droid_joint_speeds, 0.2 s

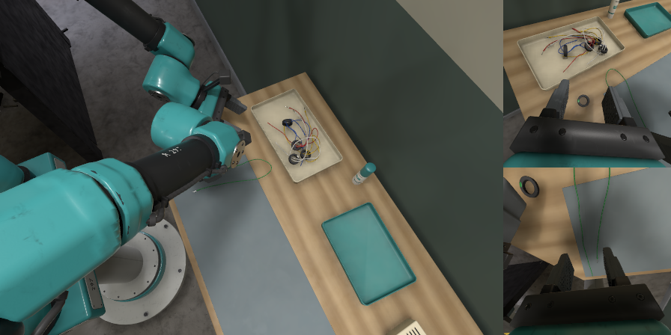R joints -12 36 108 147 -40 39, 542 -66 84, 10 1 -100, -3 -100 -1, 50. L joints -6 42 106 130 17 13, 657 17 86, 64 -52 -57, -63 -77 0, 56. Camera 528 -335 686, 16 34 -93, 89 -45 -1

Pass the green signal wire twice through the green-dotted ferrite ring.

[-0.03, 0.06, -0.10, 0.07, -0.15, -0.03, 0.47, 0.00, -0.01, 0.00, -0.06, -0.03, 0.07, 0.41]
